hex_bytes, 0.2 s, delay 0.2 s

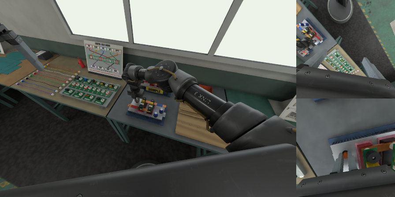R -86 630 471, 0 100 1, 95 0 -31, 14. L -366 169 227, 0 100 0, -94 0 -35, 110. Base. Camera 1530, 0 79 61, 100 0 0

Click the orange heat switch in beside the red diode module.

7FA80280D800800800FEE800800800800800800000800800800
